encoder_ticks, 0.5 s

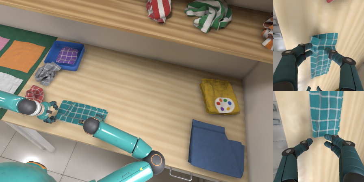R joints 82 71 -50 136 67 -87 78, 454 -162 850, 36 11 -93, 93 4 36, 31, tips 0 -25 146, 12 24 147, -12 24 147. L joints 99 59 -65 130 -112 90 93, 457 94 856, 35 -7 -93, 94 3 35, 32, tips 0 25 145, 12 -24 147, -12 -24 147. Torso joints 381. Base. Camera 109 -404 1842, 53 8 -84, 25 -97 6
2981,2855,1483,3590,2810,1058,2937,31,0,-25,146,12,24,147,-12,24,147,3171,2722,1312,3531,769,3072,3110,32,0,25,145,12,-24,147,-12,-24,147,381,0,0,2048

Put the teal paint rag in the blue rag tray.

3010,2861,1506,3533,2903,1046,2884,34,0,-26,146,12,24,147,-12,25,147,3190,2725,1337,3474,854,3071,3040,35,0,26,145,12,-25,147,-12,-25,147,381,0,0,2048
